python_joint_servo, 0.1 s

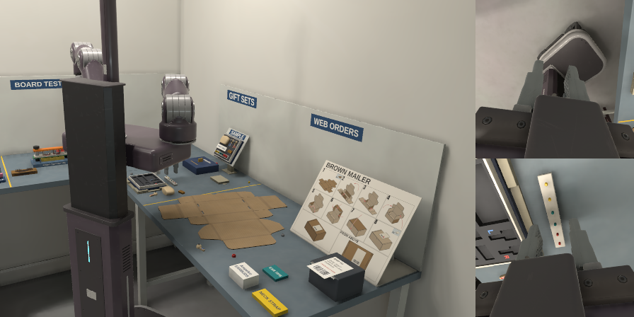R joints -40 68 21 54 0 37 -19, 440 129 56, -1 -1 -100, 86 -51 0, 38. L joints 59 34 37 124 -1 -15 -22, 172 373 107, 0 0 -100, 60 -80 0, 30. Torso joints 828. Base. Camera -1155 -1071 742, 85 45 -29, 48 -88 4
right.servo_j([-0.697, 1.193, 0.364, 0.944, -0.003, 0.651, -0.338])
right.gripper.move(0.038)
left.servo_j([1.027, 0.588, 0.652, 2.160, -0.013, -0.258, -0.376])
left.gripper.move(0.030)
torso.move(0.828)
base.move(0.000, 0.000, 0.000)

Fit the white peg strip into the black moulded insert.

right.servo_j([-0.702, 1.230, 0.359, 0.919, -0.016, 0.642, -0.323])
right.gripper.move(0.025)
